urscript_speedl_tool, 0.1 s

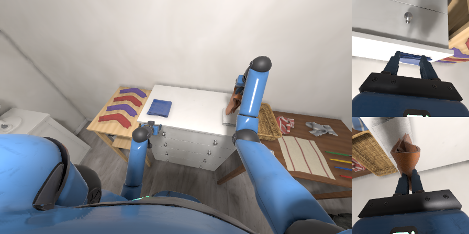R 380 459 558, 12 92 37, -95 0 30, 13. L -132 638 431, 14 70 70, -98 0 19, 52. Base. Head 11 52. Camera 1084, 0 78 62, 100 0 0

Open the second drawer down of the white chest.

speedl(in_tool([0.000, 0.000, 0.000, 0.00, 0.00, 0.00]), a=5) # right
rq_move(236) # right
speedl(in_tool([0.150, -0.024, 0.138, -0.04, 0.12, 0.03]), a=5) # left
rq_move(113) # left
set_base([0.000, 0.000, 0.00])
set_head([0.00, 0.00])
